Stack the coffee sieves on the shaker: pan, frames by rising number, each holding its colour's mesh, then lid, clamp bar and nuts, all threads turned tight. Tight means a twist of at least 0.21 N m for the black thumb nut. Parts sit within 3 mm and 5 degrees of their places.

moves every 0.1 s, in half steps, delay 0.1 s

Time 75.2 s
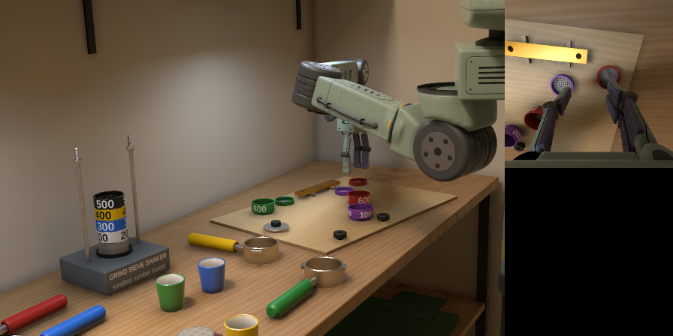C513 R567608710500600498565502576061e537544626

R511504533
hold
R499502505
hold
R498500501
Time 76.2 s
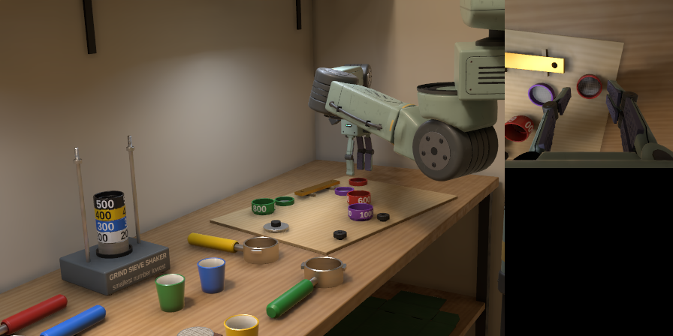C513 R570612718499600499565501576061e544548631

R500528500
R500520500
hold
R500502500500500500481
hold
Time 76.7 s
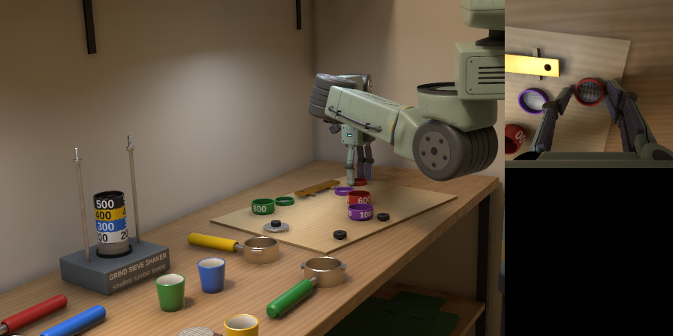C513 R570618718499600499565501576060e544551632

hold
hold
hold
hold
R500486500
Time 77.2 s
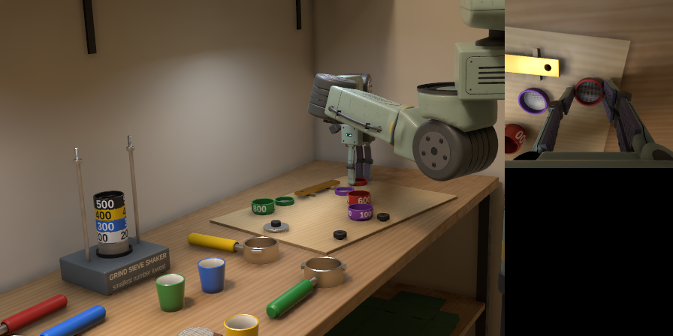C513 R570618718499600499565501576049e544551632

R500472496
R497462476
R492460451
R487462424
R485470404
